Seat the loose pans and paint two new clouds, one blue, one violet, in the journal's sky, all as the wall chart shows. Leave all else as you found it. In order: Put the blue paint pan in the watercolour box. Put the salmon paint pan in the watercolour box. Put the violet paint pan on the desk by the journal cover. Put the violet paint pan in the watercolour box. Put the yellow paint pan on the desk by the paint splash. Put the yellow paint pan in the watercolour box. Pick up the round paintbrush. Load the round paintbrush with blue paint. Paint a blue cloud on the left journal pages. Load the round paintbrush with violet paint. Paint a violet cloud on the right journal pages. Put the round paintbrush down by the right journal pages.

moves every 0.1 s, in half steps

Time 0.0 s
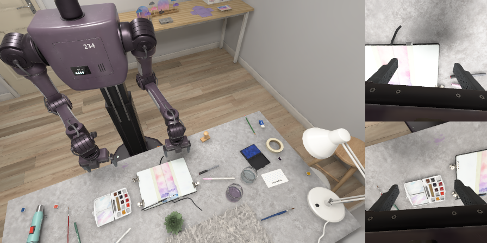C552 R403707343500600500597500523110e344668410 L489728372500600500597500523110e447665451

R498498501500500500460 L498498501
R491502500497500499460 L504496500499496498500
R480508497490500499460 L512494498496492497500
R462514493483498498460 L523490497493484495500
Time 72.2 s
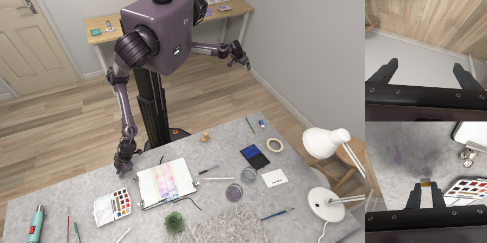C552 R408749350463587467567500426019e416649440 L602701531547582532439504579110e489659528

hold
hold
hold
R499500498
R498502496
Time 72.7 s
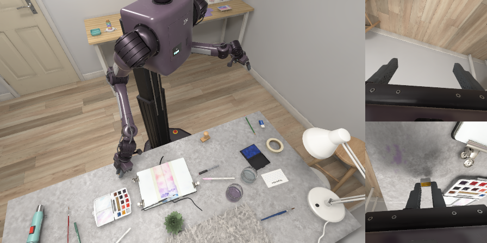C552 R408749350463587467568500426019e416649440 L602701531547582532439504579110e489659528

hold
hold
R500500500499502498500
R499504503499514498500
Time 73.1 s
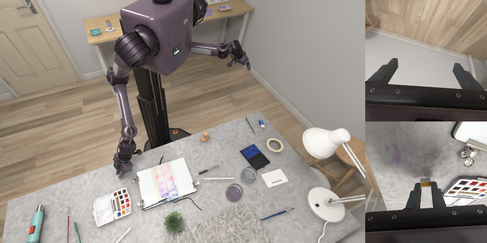C552 R408749349463587467567500426019e416649439 L602701531547582532439504579110e489659528

R499510503500528500500
R499514503501528502500
R498514501501520502500
R498516501500510500500
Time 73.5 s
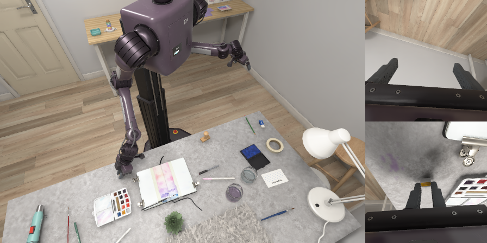C552 R408751350457587474552500415019e420654436 L602701531547582532439504579110e489659528

R498516501500504500513
hold
R500502500
hold
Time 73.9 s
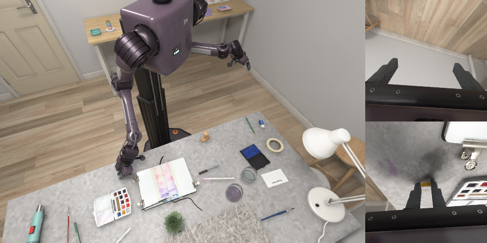C552 R408754350457586475551500414020e421655435 L602701531547582532439504579110e489659528

hold
hold
hold
hold
R500484500500498500500
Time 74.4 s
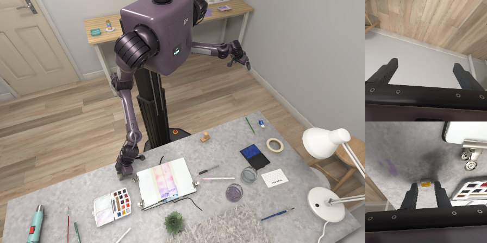C552 R408753350457586475551500414032e421655435 L602701531547582532439504579110e489659528

R500472500502494499500
R500478500504484500500
R499490498505474502500
R500496496505468502500
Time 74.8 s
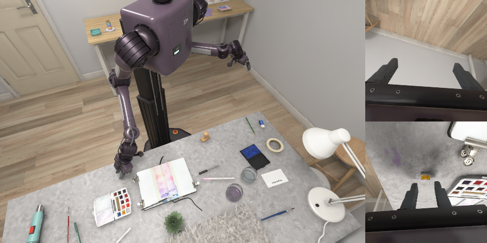C552 R408749350460587471563503423032e418652438 L602701531547582532439504579110e489659528

R501498497507464501500e469478501
R501498497507464501500
R501498497508464502500
R501496497508464502500
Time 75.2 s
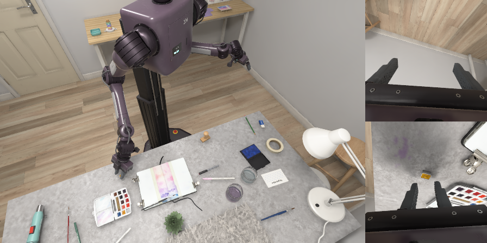C552 R408749349467588466582509444032e412647438 L602701531547582532439504579110e489659528

R502496499507464501500
R502498499507464501500
R502498499507464501500
R502496499508464502500
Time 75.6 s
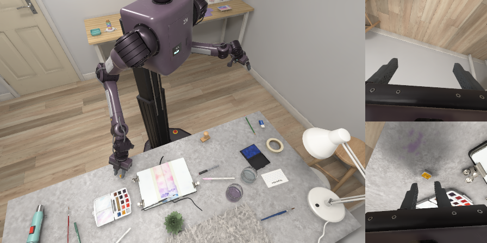C552 R409748349476590464594512469032e406643437 L602701531547582532439504579110e489659528

R501496497508464502500
R502498499507464501500
R500498500507466501500
R503496501508466502500
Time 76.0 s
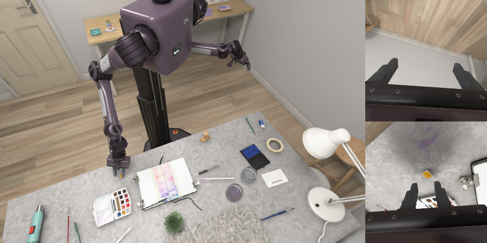C552 R409747349485592464599515497032e400638434 L602701531547582532439504579110e489659528

R503496501508464502500e491492496
R502498499507464501500e507504508
R503498501507464501500e512510509
R501496502508464502500e506506503
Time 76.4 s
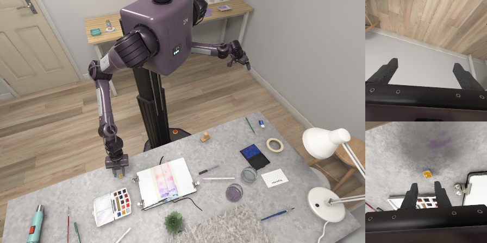C552 R410747349494594466595516525032e400638435 L602701531547582532439504579110e489659528

R501496502508464502500e503504496
R502498499507466501500e498502492
R500498500507466501500e500504491
R500496500508464502500e499504489
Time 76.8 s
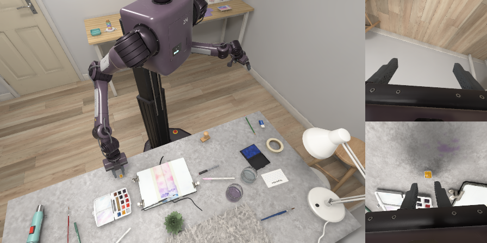C552 R410746349501596471585515551032e400639434 L602701531547582532439504579110e489659528

R501496502508464502500
R501498502508464502500e494502485
R499498503508464502500
R501496502507466501500e486496478
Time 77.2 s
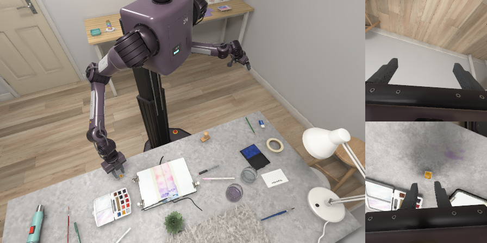C552 R410746349507597478567512574032e398639430 L602701531547582532439504579110e489659527

R501496502507466501500
R501496502508464502500e493502479
R501496502508464502500
R501496502508464502500e487498473
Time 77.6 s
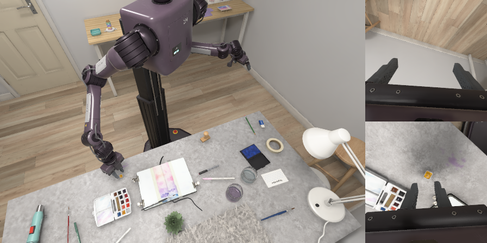C552 R410745350510599486544508590032e395638425 L602701531547582532439504579110e489659528

R500496504508464502500
R499496503507464501500
R497496504508466502506e490496469
R497498504509474504500
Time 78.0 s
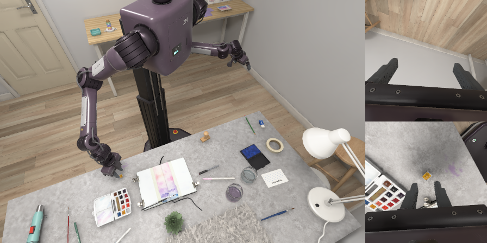C552 R410744350511599495519503598032e392637418 L602701531547582532439504579110e489659528

R501498502508482502500
R501498502505492502500
R498500501503498501500
R498500501
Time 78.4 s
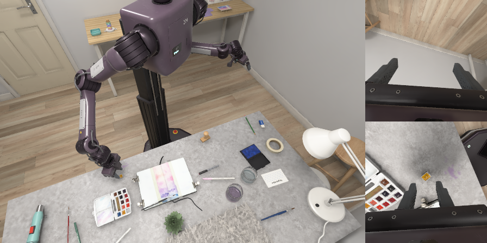C552 R410744350510599499513500599038e391637414 L602701531547582532439504579110e489659528

hold
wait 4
R502498504
hold
R501500502
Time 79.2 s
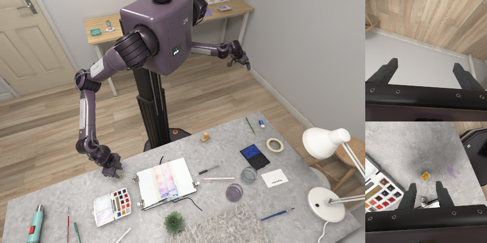C552 R410744351510599499513500599038e391636414 L602701531547582532439504579110e489659528

hold
hold
R500500500501510502500
R500502500501522502500
R500502500501524502500
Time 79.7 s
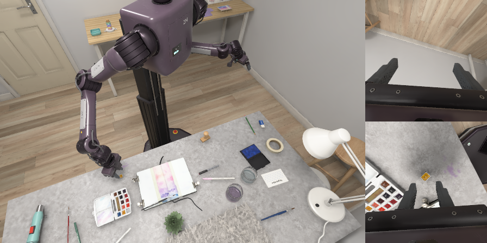C552 R410744351509600499521499598038e392637415 L602701531547582532439504579110e489659528

R500500500502524504500
R500500500502524504500
R498502501501524502500
R499504503501524502500
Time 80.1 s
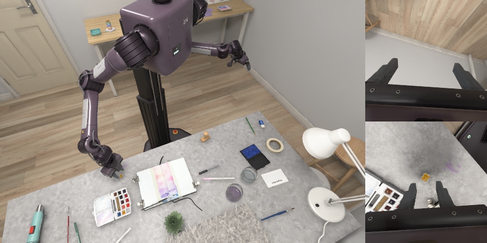C552 R410745351507600499539499592038e394640417 L602701531547582532439504579110e489659528

R500502500501524502500
R500500500501524502500
R498502501502524504500
R500502500502524504500
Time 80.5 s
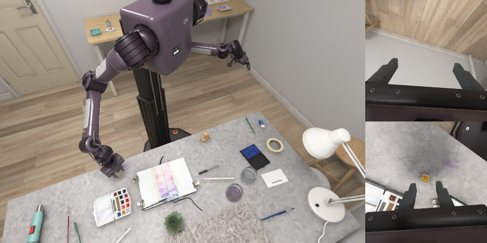C552 R409745351505600499555499583038e396642418 L602701531547582532439504579110e489659528

R500502500501524502500
R498502501501524502500
R498502501502526504500
R500502500502524504500e517516507
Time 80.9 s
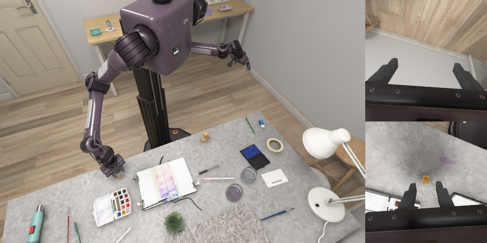C552 R409746351503600499570499571038e399644419 L602701531547582532439504579110e489659528

R500502500501524502500
R501502502501524502500
R501502502502522504500
R500500500501520502500
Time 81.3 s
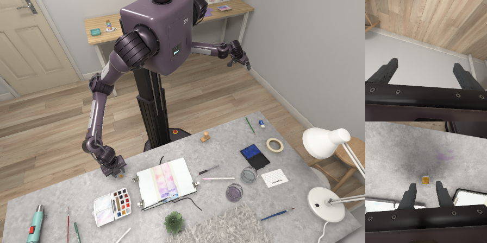C552 R409747351501600500582500557038e402647420 L602701531547582532439504579110e489659528

R500500500501514502500
R500500500501508502500
hold
R498500501
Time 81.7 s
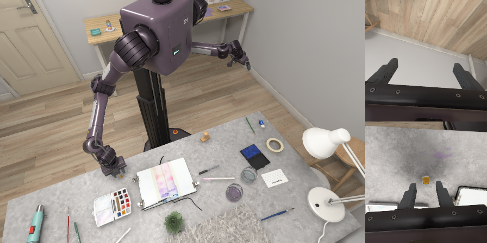C552 R409747351500600500586500551038e403648421 L602701531547582532439504579110e489659528

hold
hold
hold
R500510500500498500492
R500520500
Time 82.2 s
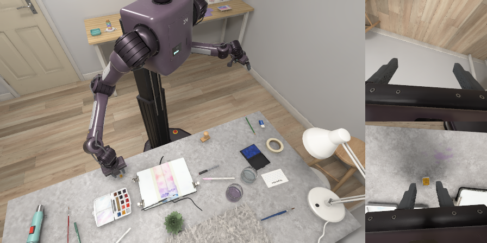C552 R409748351500600500586500552038e403648420 L602701531547582532439504579110e489659528

R500526500
R500528500
R500524500
R500514500
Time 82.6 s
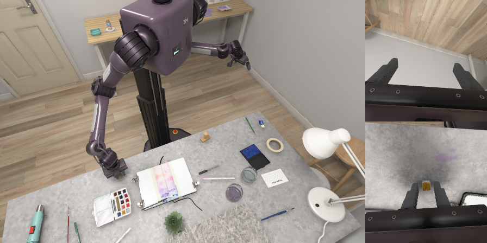C552 R409754351500600500586500552030e404649418 L602701531547582532439504579110e489659528

R500506500
hold
hold
R501500502499500498482
hold
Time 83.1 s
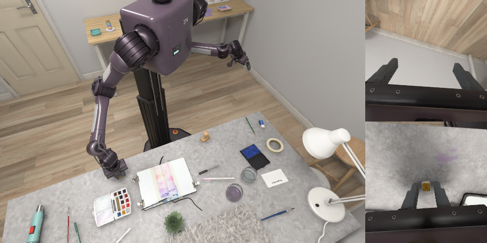C552 R409755351500600500586500552030e404650418 L602701531547582532439504579110e489659528

hold
hold
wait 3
R500498500500500500495
hold
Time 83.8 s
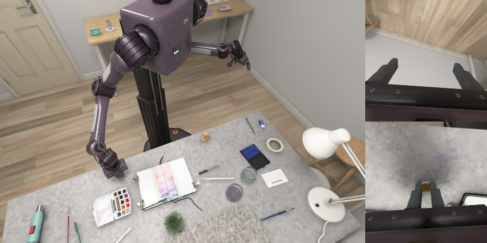C552 R409754351501600500586499552016e404649418 L602701531547582532439504579110e489659528

hold
hold
R500484500
R500466500
R501442502
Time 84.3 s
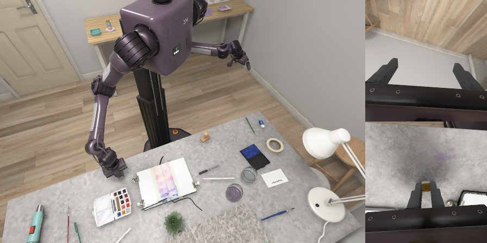C552 R409751351500600500586500552016e403649419 L602701531547582532439504579110e489659528

R502424499
R507416483502502499500
R514416463504504498500
R526434438505504497500e473490421
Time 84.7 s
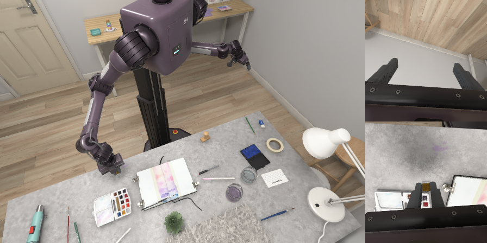C552 R411733347501600500586499550016e401647418 L602701531547582532439504579110e489659528

R536456419507506496500e460474388
R536470412507508496500e465464373
R538478411506508494500e478458375
R540488410502506499500e493456379
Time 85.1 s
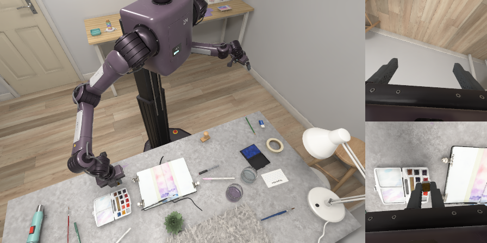C552 R419726328504600505589494545016e394639392 L602701531547582532439504579110e489659528

R541502412497506504500e507460391
R538524418488506507500e522484420
R531544426481506510500
R519562451473506513500
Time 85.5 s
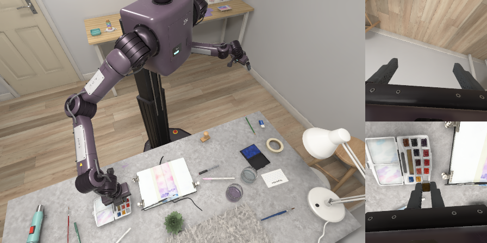C552 R427731309499600498591502541016e398636373 L602701531547582532439504579110e489659527

R508572477469504510500
R500566496473502508500
R497552499479502507500
R498540501487500505500
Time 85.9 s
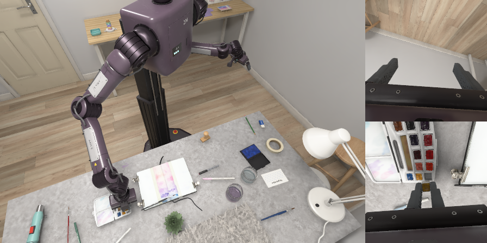C552 R428745305491597480591516537016e400641378 L602701531547582532439504579110e489659527

R500528504
R500514504
hold
hold
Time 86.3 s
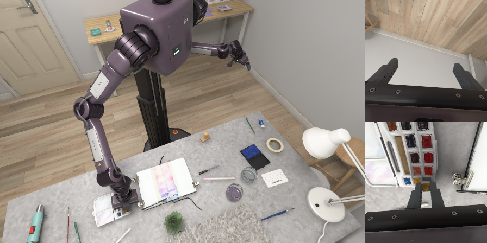C552 R428749305491597477591518537016e401642378 L602701531547582532439504579110e489659528

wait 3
R499498503
hold
hold
R497504504499502498500
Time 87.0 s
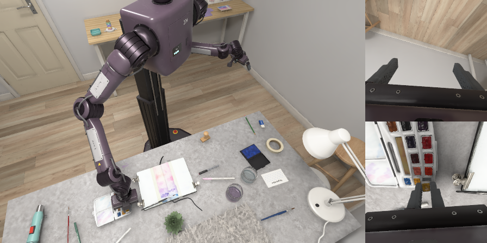C552 R428749305491597477591518537016e401642378 L602701531547582532439504579110e489659528

R497508504
R499506503
R499502503
R500502504
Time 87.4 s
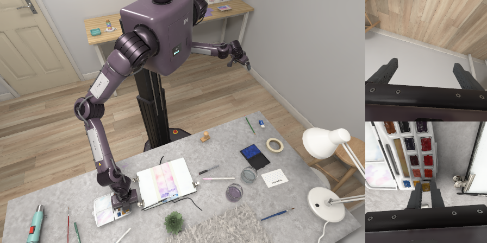C552 R427751306491597477592517536016e402642379 L602701531547582532439504579110e489659528

R501500506502500499500
R502500504513500495500
R501502502525500491500
R500502500530500488500
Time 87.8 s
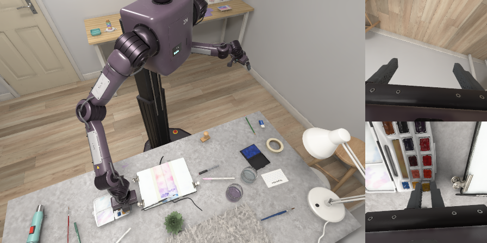C552 R428752306495599487592510538016e405644375 L602701531547582532439504579110e489659528

R500502500527500487500
R498502501517500493500
R499502503505500497510
R499500503500500500506
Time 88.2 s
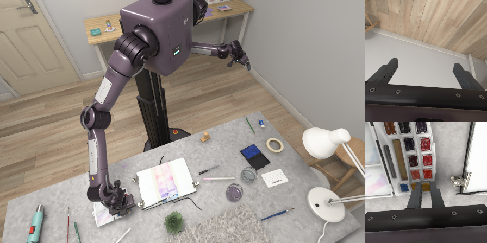C552 R428753306501600500592499538016e411644368 L602701531547582532439504579110e489659527

hold
hold
hold
hold
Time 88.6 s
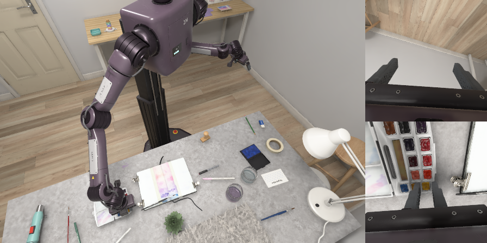C552 R428753306500600500592500538022e411644368 L602701531547582532439504579110e489659528

R499498503
hold
hold
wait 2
R499492503500494500500
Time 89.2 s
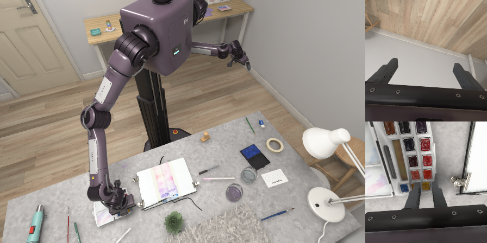C552 R428753306500600500592500538022e411644368 L602701531547582532439504579110e489659528

R499482503500488500500
R501472502499480498500
R504468503497472499504
R509468504497468499500
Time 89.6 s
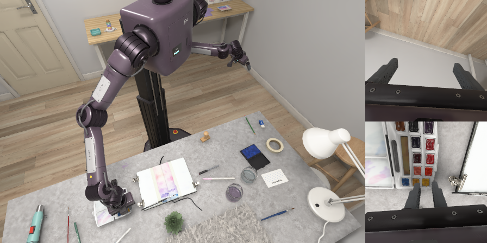C552 R428748306501600499585500552022e407641368 L602701531547582532439504579110e489659528

R514472504498466496500
R518478504498464496500
R522484506499464498500
R523486505499464498500
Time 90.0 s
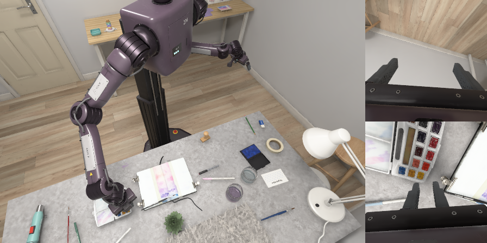C552 R432743307503600498568499573026e404637367 L602701531547582532439504579110e489659528

R526486506500464496500
R526486506500464496500
R524486507498464496500
R524486507498466496500
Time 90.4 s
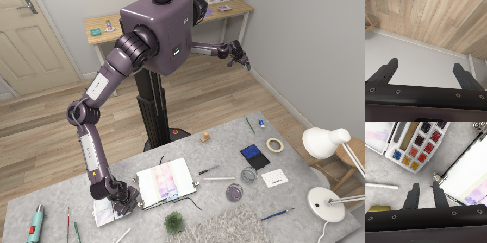C552 R438740308506600499545498589026e403634365 L602701531547582532439504579110e489659528

R523486508499466498500
R524486507501464497500
R524486507500464496500
R525486505498464496500
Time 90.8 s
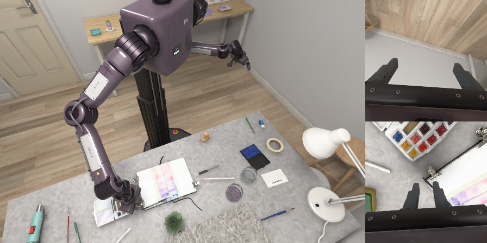C552 R443738309508600501519498598026e403632363 L602701531547582532439504579110e489659528

R524486507499464498500
R526484506499466498500
R523486508500466496500
R523486508500464496500
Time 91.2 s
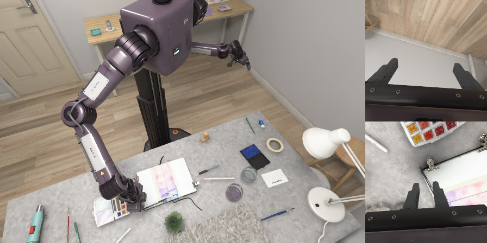C552 R449735309510599502492498600026e404629359 L602701531547582532439504579110e489659528

R523486508499464498500
R523486505499468498500
R520488507499470498500
R516490505498476496500
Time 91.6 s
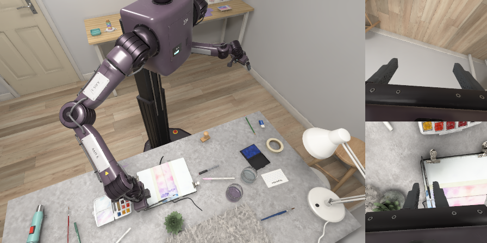C552 R454732311510599504466499594026e405626356 L602701531547582532439504579110e489659527

R509494504499486498500
R504496503500494500500
R501496502
hold
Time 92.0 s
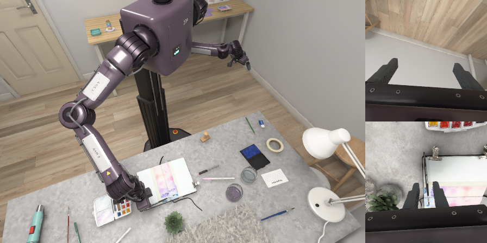C552 R455732311511599505460500592026e405626355 L602701531547582532439504579110e489659527

hold
R502502504502500495500
R507508505505500488500
R511516508508500482500
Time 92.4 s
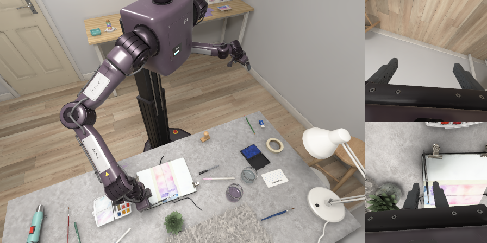C552 R456733311517598508460500592026e406626356 L602701531547582532439504579110e489659527

R515522510510500476500
R517524511512500471500
R521526509512500468500
R519528510512500468500
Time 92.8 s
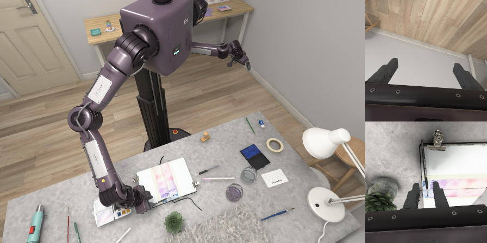C552 R461740313538591517460500592026e409632357 L602701531547582532439504579110e489659527

R519526510513500470500
R517524511513500470500
R517524511512500471500
R514522508507502480500
